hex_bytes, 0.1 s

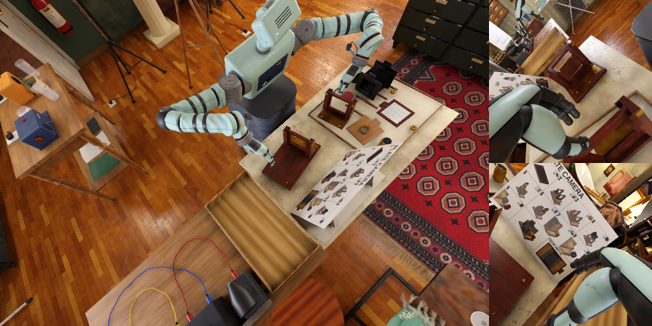R -86 783 378, 0 100 0, 77 0 -63, 81, tips 13 -10 103, 18 89 104, 3 90 105. L 289 841 711, 0 100 0, 66 0 75, 26, tips 13 -20 104, 20 -58 106, 5 -59 105. Base. Camera 1037, -18 89 41, 98 20 0

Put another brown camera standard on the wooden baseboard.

80080080080080080000080080080080080080080080080080680083C800800800AD8800800800800800800800800800800800800
